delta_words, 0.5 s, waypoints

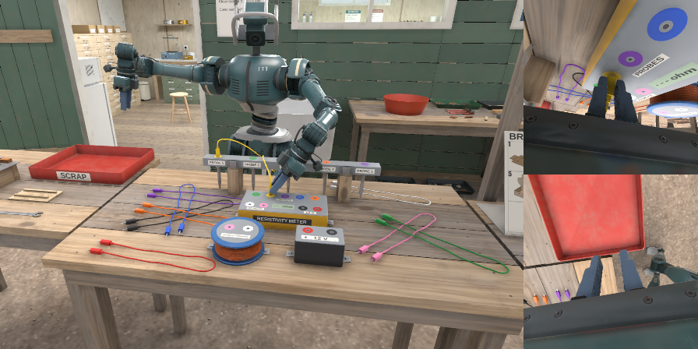R -547 282 1340, -17 99 2, 9 0 100, 26. L 36 455 939, -58 81 -6, 11 0 -99, 12. Base. Camera 539, 0 40 92, 100 0 0

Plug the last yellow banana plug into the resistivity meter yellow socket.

R down 1 near 1 tipaway 0 L down 3 tipright 1 close 11 B500500500
